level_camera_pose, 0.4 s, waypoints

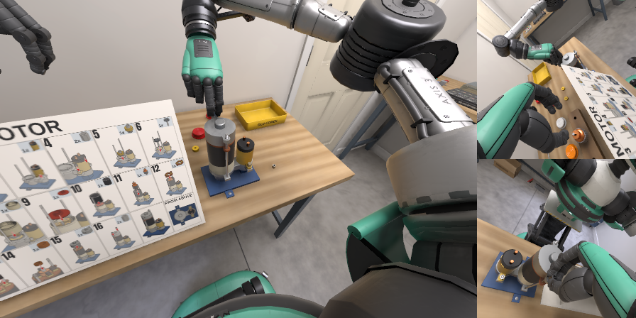R -48 207 341, -2 100 0, 17 0 -99, 0, tips 16 39 124, 24 54 125, 6 53 124, -10 43 56, -22 42 51. L -320 96 255, -1 100 0, -92 -1 -40, 36, tips 15 -21 124, 24 -73 125, 6 -72 125, -10 -40 66, -22 -39 59. Base. Camera 423, 4 74 67, 100 -5 0
R488552335498600500517500401000t500500500i500500500m500500500r500500500l500500500 L420524314499600500408499460036t500500500i500500500m500500500r500500500l500500500 B500500500

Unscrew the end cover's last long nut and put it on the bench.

R488552335500600500564500423000t499509497i498494498m500498499 L420524314499600501408499460037t500501500l500500501
